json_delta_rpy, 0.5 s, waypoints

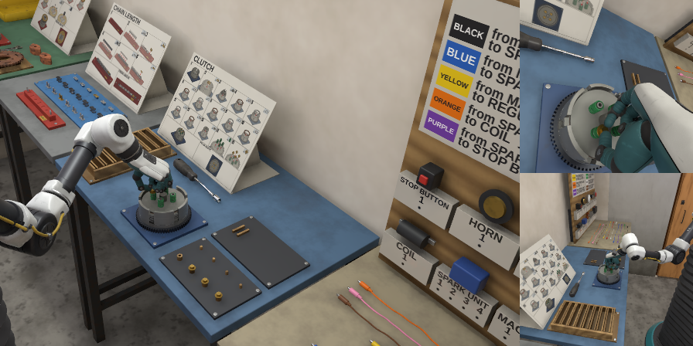R 537 -295 951, -3 6 -100, 42 -91 -7, 0, tips 17 35 106, 19 57 108, 7 44 65, -10 42 58, -22 41 52. Base. Camera -544 -845 1852, 80 20 -57, 28 -96 7

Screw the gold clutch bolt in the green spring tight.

{"arm": {"position": {"x": 0.1, "y": 0.1, "z": -0.4}, "rotation": {"roll": 0.0, "pitch": 0.2, "yaw": 0.1}, "grip": 0.06, "thumb": {"thumb_x": 0.3, "thumb_y": -3.3, "thumb_z": 0.1}, "index": {"index_x": -1.0, "index_y": 5.0, "index_z": 0.0}, "middle": {"middle_x": 0.0, "middle_y": -0.3, "middle_z": 7.1}, "ring": {"ring_x": 0.0, "ring_y": 0.9, "ring_z": 3.9}, "little": {"little_x": -0.3, "little_y": -0.3, "little_z": 4.1}}}
